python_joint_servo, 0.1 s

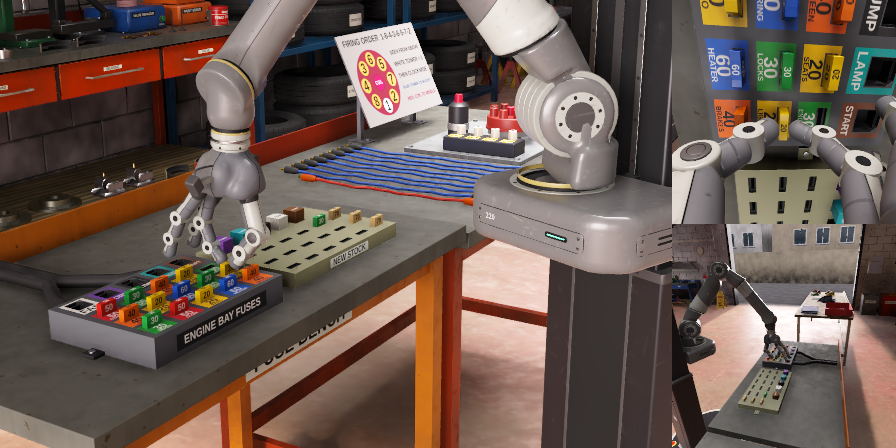R joints 29 30 -21 115 6 40 -2, 406 -371 48, 3 -7 -100, 38 -92 7, 8, tips 0 -17 174, 30 95 176, 0 15 177, -30 95 176. Torso joints 773. Base. Camera 1146 988 563, -55 -78 -29, -82 58 -2
arm.servo_j([0.500, 0.521, -0.364, 1.999, 0.099, 0.691, -0.033])
arm.gripper.move(0.008)
arm.move_thumb(0.000, -0.017, 0.174)
arm.move_index(0.030, 0.095, 0.176)
arm.move_middle(0.000, 0.015, 0.177)
arm.move_ring(-0.030, 0.095, 0.176)
torso.move(0.773)
base.move(0.000, 0.000, 0.000)

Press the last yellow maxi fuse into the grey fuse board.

arm.servo_j([0.514, 0.490, -0.376, 2.002, 0.077, 0.724, -0.058])
arm.move_index(0.030, 0.097, 0.175)
arm.move_middle(0.000, 0.014, 0.176)
arm.move_ring(-0.030, 0.097, 0.175)
